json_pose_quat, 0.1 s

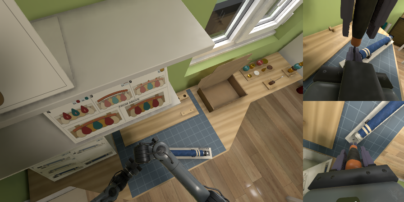R 212 40 166, 1 0 -100, -53 -85 0, 44. L 210 42 96, 72 -66 -20, -67 -74 0, 6. Base. Head 0 69. Camera 216 0 988, 36 0 -93, 0 -100 0
{"right": {"position": [0.212, 0.040, 0.166], "rotation": [0.000, -0.962, 0.273, -0.003], "gripper": 0.044}, "left": {"position": [0.210, 0.042, 0.096], "rotation": [0.226, 0.723, -0.281, 0.589], "gripper": 0.006}, "base": [0.000, 0.000, 0.000], "head": [0.001, 1.200]}

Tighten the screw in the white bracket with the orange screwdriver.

{"right": {"rotation": [0.000, -0.999, 0.041, 0.001]}, "left": {"position": [0.210, 0.042, 0.097], "gripper": 0.007}, "head": [-0.001, 1.199]}
